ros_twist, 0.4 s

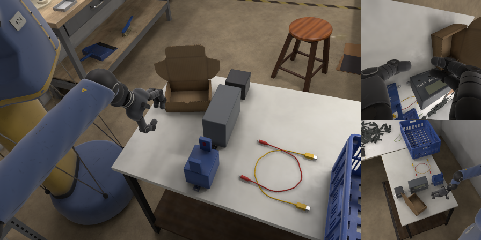R 559 -259 122, 41 33 -85, 43 75 50, 41, tips 0 -33 159, 15 31 160, -15 31 160. Base. Camera 661 -994 894, -2 66 -75, 99 -11 -12

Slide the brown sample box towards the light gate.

twist: {linear: {x: 0.013, y: 0.036, z: 0.001}, angular: {x: -0.07, y: -0.02, z: 0.10}}
gripper: {position: 0.041}
thumb: {thumb_x: 0.000, thumb_y: 0.000, thumb_z: 0.000}
index: {index_x: 0.000, index_y: 0.000, index_z: 0.000}
middle: {middle_x: 0.000, middle_y: 0.000, middle_z: 0.000}
cmd_vel: {linear: {x: 0.000, y: 0.000}, angular: {z: 0.000}}
